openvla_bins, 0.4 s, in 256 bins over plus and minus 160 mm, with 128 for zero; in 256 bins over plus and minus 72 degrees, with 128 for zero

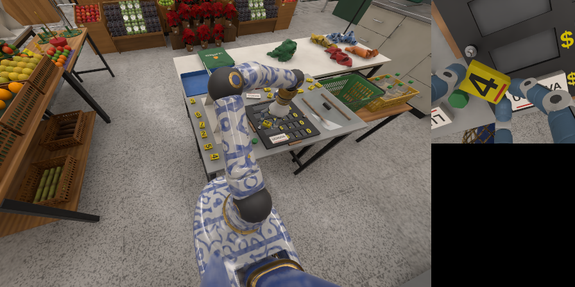R 295 -102 756, 0 56 83, 84 45 -30, 36, tips 0 -49 147, 12 7 149, -12 7 148. Base. Camera 670, 0 -55 -84

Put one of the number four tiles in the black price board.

178 99 161 128 160 174 37 128 128 128 128 128 128 128 128 128 128 128 128
